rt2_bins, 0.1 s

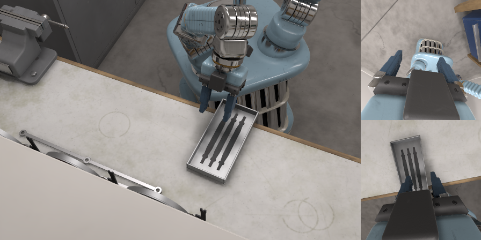R 547 -346 981, 28 -30 -91, -74 -67 0, 50. L 425 203 960, 0 0 -100, 0 -100 0, 94. Camera 1062 -579 1818, -52 15 -84, 35 94 -5

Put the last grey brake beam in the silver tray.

0 120 130 131 129 131 128 78 128 128 128 128 128 128 0
